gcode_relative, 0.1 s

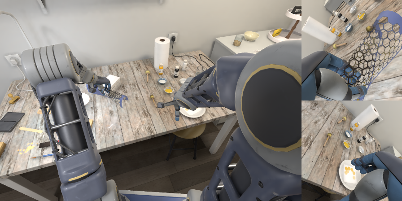R 577 -79 1004, 0 0 -100, 100 0 0, 81, tips 13 -10 103, 18 89 104, 3 90 105, -11 90 102. L 764 285 908, 2 2 -100, -75 66 0, 12, tips 12 -24 105, 18 -48 105, 3 -49 105, -11 -44 102. Camera 142 5 1500, 69 4 -72, 6 -100 0

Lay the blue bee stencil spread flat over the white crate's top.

T1 G91 G1 X0.0 Y0.1 Z0.0
T2 G91 G1 X20.3 Y6.2 Z2.1 A0.5 B-0.3 C3.2 S10.4
T2 M100 (middle) 0.0 0.9 0.0
